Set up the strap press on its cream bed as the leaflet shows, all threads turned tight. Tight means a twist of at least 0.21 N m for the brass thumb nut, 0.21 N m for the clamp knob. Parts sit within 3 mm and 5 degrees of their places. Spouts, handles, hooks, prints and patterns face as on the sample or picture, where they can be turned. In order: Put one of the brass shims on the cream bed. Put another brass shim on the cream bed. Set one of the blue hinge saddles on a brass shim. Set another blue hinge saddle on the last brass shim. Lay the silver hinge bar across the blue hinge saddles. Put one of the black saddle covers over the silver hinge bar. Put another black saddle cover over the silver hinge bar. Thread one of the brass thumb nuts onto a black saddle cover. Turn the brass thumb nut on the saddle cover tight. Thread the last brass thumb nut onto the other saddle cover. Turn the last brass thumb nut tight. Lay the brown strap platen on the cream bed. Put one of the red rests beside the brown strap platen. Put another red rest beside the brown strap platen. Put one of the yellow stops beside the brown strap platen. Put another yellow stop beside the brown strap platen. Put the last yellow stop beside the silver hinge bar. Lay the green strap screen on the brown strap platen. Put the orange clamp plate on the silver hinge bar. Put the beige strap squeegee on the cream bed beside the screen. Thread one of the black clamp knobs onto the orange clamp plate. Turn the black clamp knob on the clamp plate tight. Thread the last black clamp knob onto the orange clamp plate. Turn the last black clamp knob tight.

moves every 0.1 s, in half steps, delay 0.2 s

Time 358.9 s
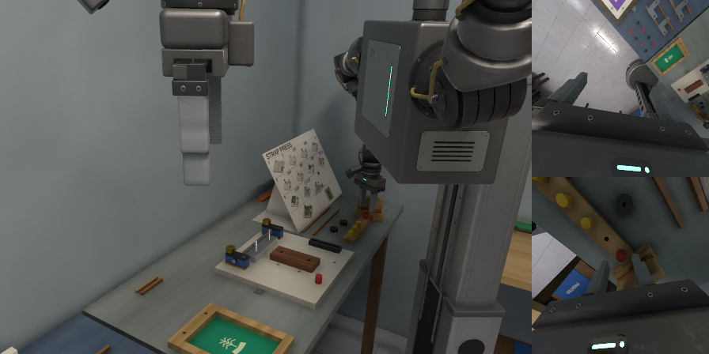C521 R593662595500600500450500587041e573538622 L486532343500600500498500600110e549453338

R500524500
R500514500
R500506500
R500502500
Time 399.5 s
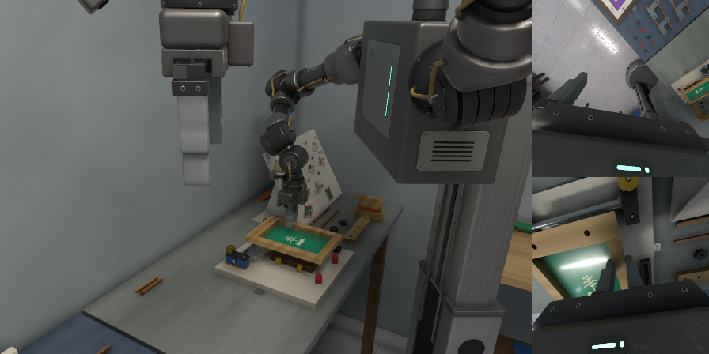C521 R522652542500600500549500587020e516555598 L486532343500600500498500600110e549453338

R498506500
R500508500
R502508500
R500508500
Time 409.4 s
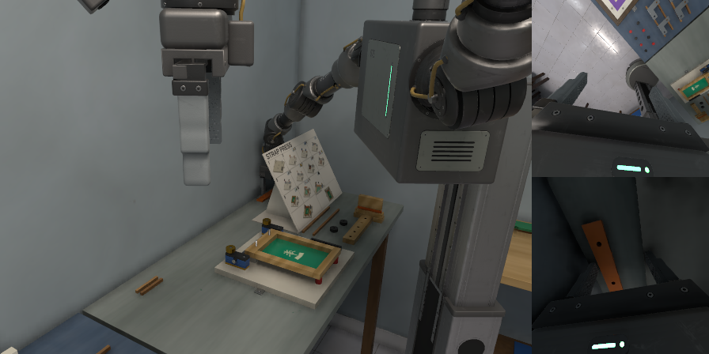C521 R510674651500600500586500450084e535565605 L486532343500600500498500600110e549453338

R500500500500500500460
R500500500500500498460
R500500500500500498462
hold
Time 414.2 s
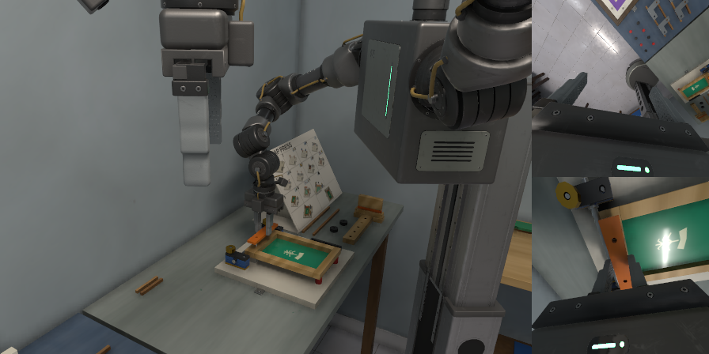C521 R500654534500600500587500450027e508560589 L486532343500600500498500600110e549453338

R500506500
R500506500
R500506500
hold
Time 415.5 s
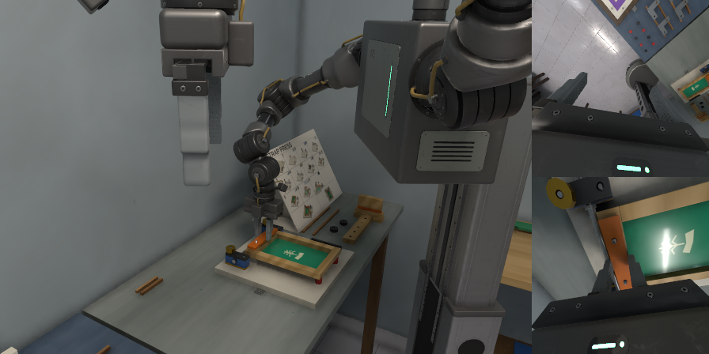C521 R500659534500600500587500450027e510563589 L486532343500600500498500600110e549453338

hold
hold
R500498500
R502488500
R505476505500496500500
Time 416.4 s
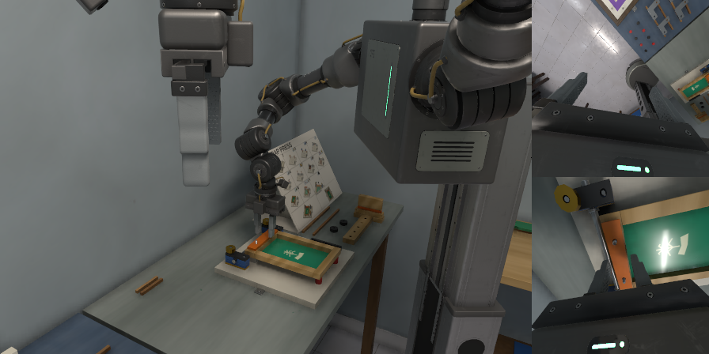C521 R502655536500600500589500454036e511560591 L486532343500600500498500600110e549453338

R596482567498460500500
R596486567498456500500
R594488566500454500500
R596488567500452500500
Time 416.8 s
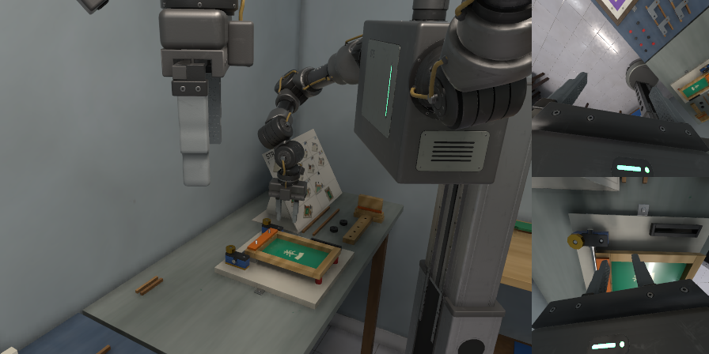C521 R521650549500600500597500478040e526555606 L486532343500600500498500600110e549453338

R596490567500450500500
R596492567500450500500
R594492566500448500500
R594492566500448500500
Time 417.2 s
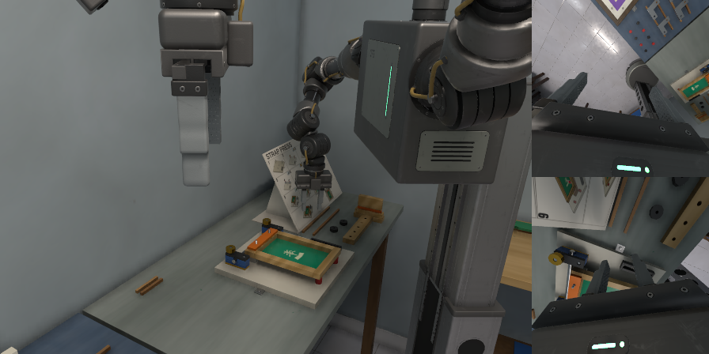C521 R542647564500600500599500513040e550544619 L486532343500600500498500600110e549453338

R594492566500448500500
R594494566498450502500
R592496566498454502500
R592496568500454502500e530460501
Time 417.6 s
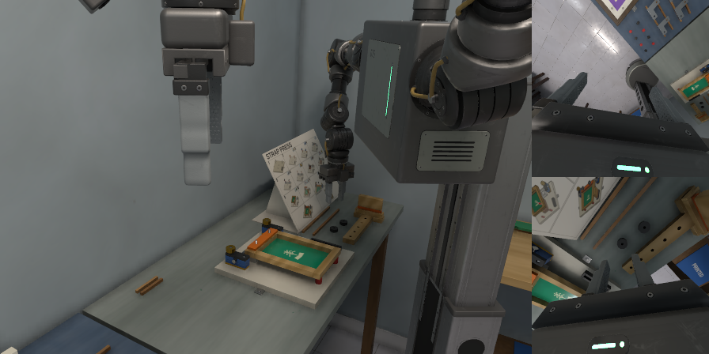C521 R563646579501600501587499550040e568528624 L486532343500600500498500600110e549453338

R592496566500458500500
R585496561500464500500
R576496553500472500500e494500501 Le500500500
R560498542500478500500e492510501
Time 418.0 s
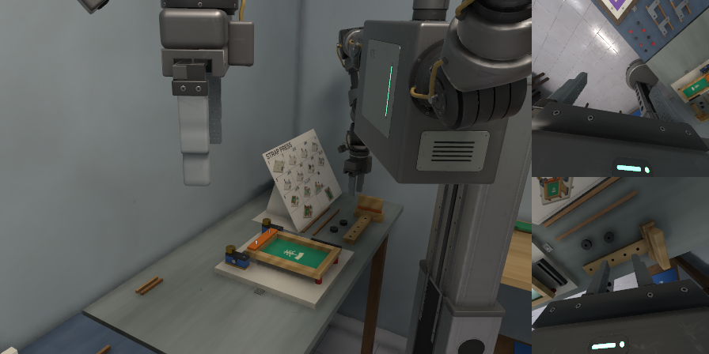C521 R583645594500600500566500575040e575519624 L486532343500600500498500600110e549453338

R542500527500486500500e494514501
R525500518500492500500
R513500508500496500500
R504500503
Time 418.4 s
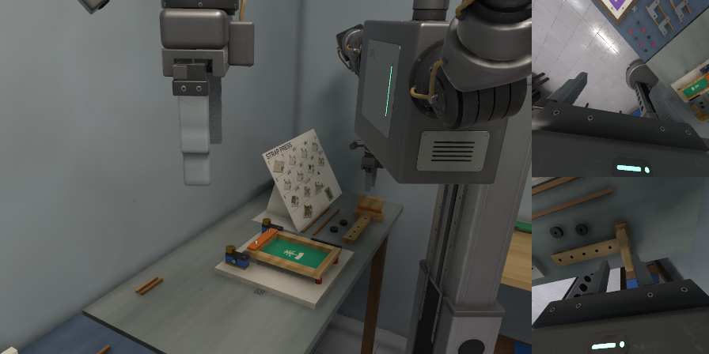C521 R597644604500600500552500586040e574519624 L486532343500600500498500600110e549453338

hold
hold
hold
hold
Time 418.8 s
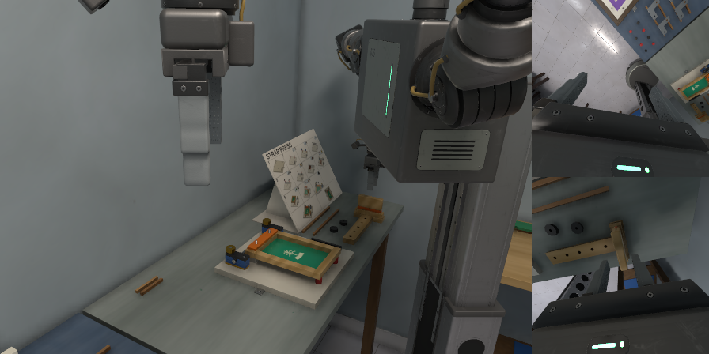C521 R599644605500600500550500587040e574520624 L486532343500600500498500600110e549453338

hold
R498502498
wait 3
R500506500
R502514500
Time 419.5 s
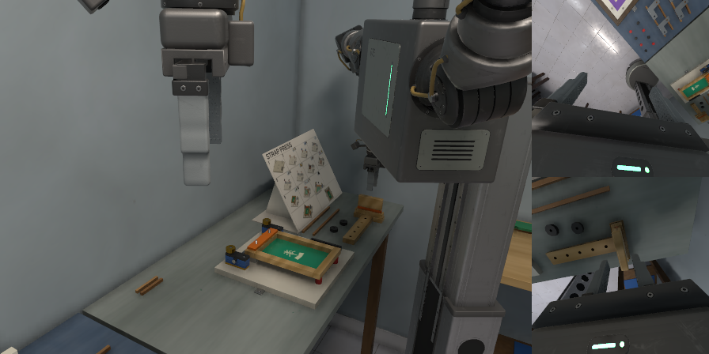C521 R598644604500600500550500586040e574520624 L486532343500600500498500600110e549453338

R502524500
R502534502
R500542500
R500544500
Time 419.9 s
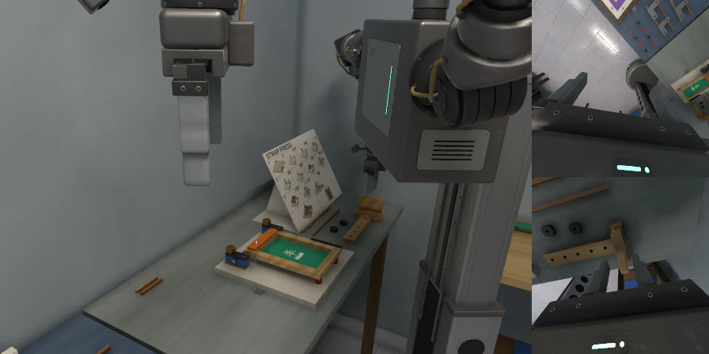C521 R599648604500600500550500586040e573523624 L486532343500600500498500600110e549453338

R500538500
R500528500
R500520500
R500512500
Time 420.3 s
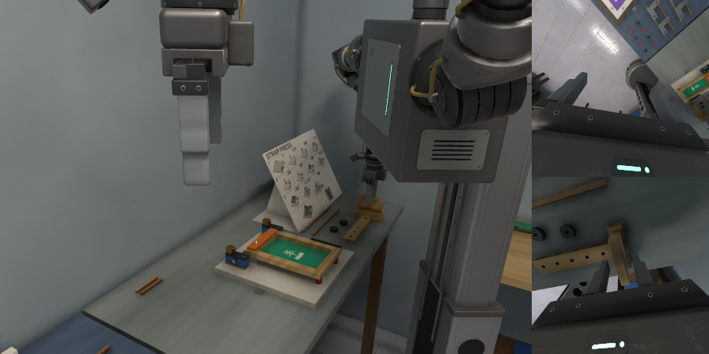C521 R599657605500600499550500586040e572533623 L486532343500600500498500600110e549453338

R500506498
hold
hold
R500500500500502500460
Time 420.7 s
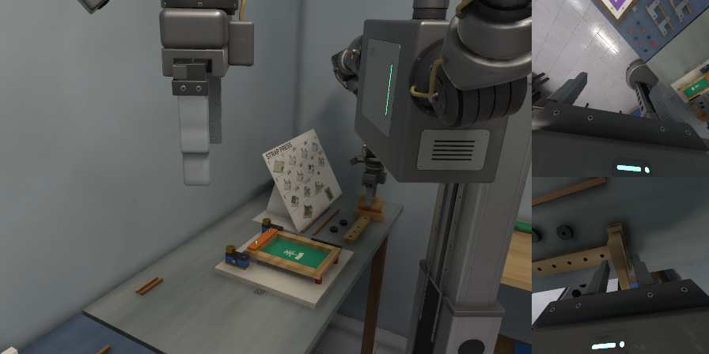C521 R599660604500600500550500586040e572536623 L486532343500600500498500600110e549453338

hold
hold
hold
hold
hold
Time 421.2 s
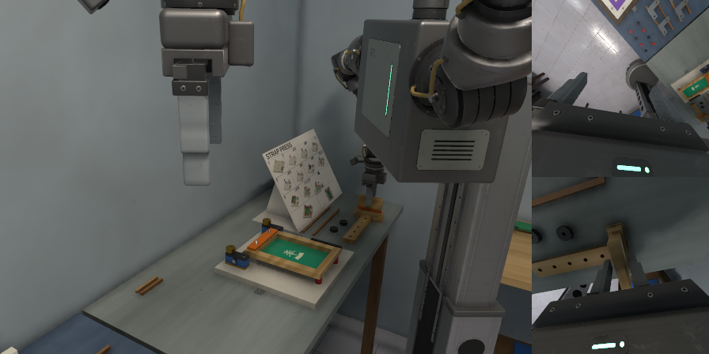C521 R599660604500600500551500586023e572536623 L486532343500600500498500600110e549453338

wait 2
R500492500
R500484500
R500474500
R497466495
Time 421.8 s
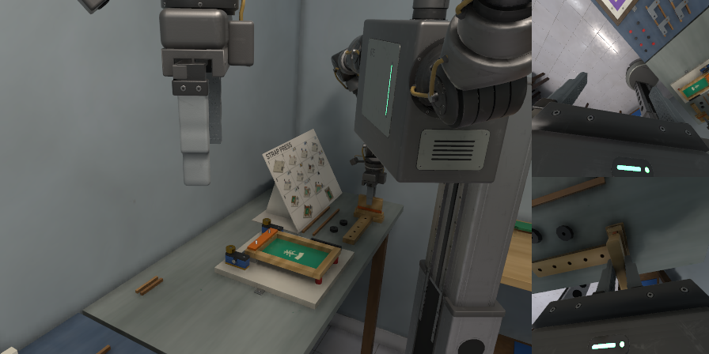C521 R599659605500600500551500586017e572535623 L486532343500600500498500600110e549453338

R485470479
R468480458
R448488437
R432492418
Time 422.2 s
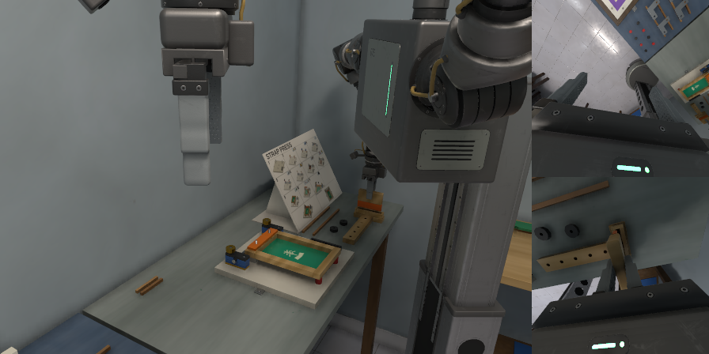C521 R597653603500600500551500586017e572529624 L486532343500600500498500600110e549453338

R428496409
R426498407
R428500411500498500500
R428502409
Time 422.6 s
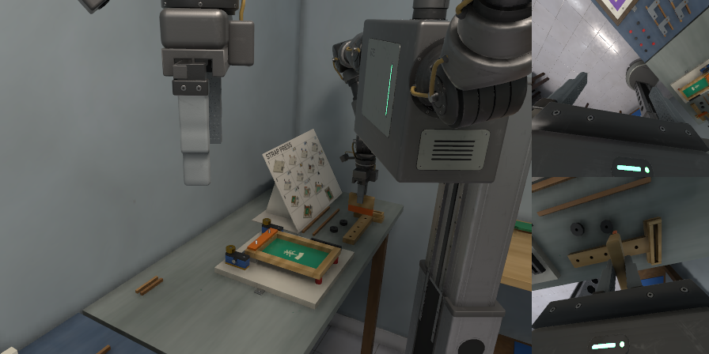C521 R584651586500600500551500586017e571530623 L486532343500600500498500600110e549453338

R428502409
R428502409
R430504411
R435504416
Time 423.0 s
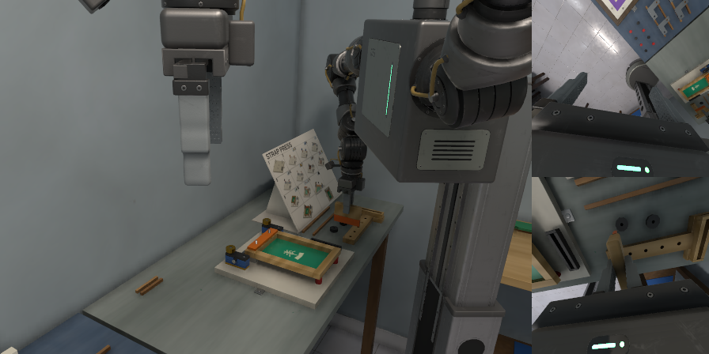C521 R568651566500600500550500586017e564542621 L486532343500600500498500600110e549453338

R444504432
R456504448
R469504465
R482502477
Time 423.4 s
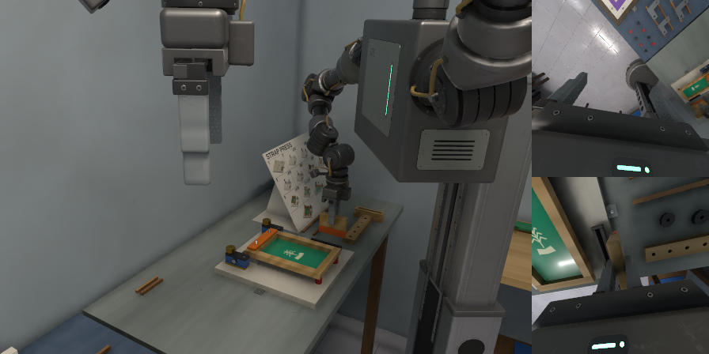C521 R554652547500600499550501587017e543560611 L486532343500600500498500600110e549453338

hold
R502502498
R502502500500500500500
hold
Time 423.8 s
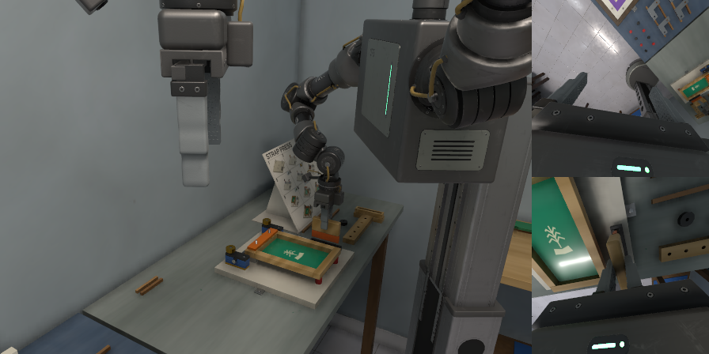C521 R549652542500600500550500587017e529565601 L486532342500600500498500600110e549453338

hold
R500504502
R500508502
R500510500
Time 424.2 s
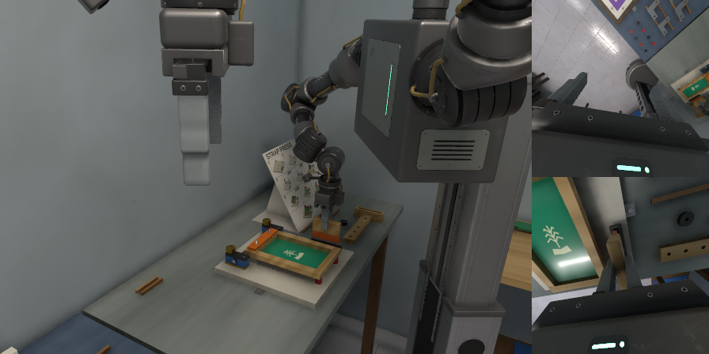C521 R549653542500600500550500587017e528566601 L486532343500600500498500600110e549453338

R500510500
R500508500
R500506500
R500506500
